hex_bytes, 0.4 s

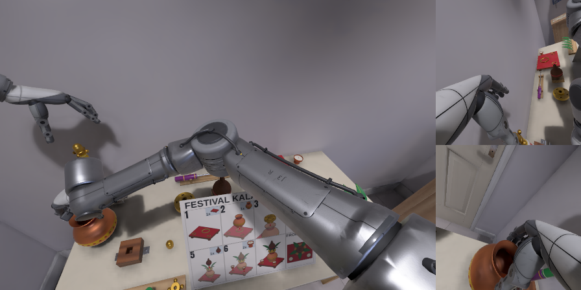R -439 534 261, 0 100 0, -100 0 10, 90, tips 10 -2 134, 25 104 136, 6 105 135, -11 105 131. L -429 289 408, 11 99 0, -63 7 -77, 104, tips 9 10 133, 25 -112 135, 6 -113 135, -11 -113 131. Base. Head -4 41. Camera 1400, 0 65 76, 100 0 0

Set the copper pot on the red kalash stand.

80280185780A80F7FF52B80C83C8057FF7898047FF796800801794800800800800800800800000800800800800800800800800800800800800800800800800800
